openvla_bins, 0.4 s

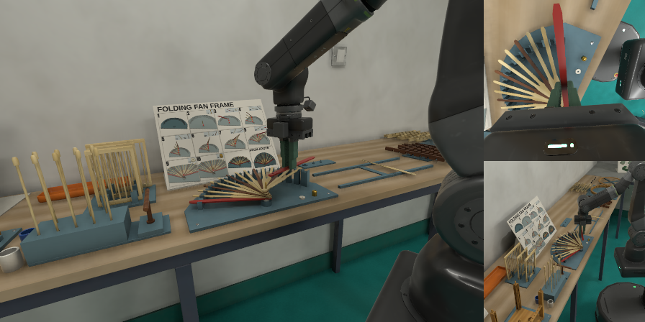R 126 7 602, 7 96 28, 69 16 -71, 12. Base. Camera 266, -6 -96 -27

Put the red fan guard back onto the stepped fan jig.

120 137 126 128 136 130 21 128 128 128
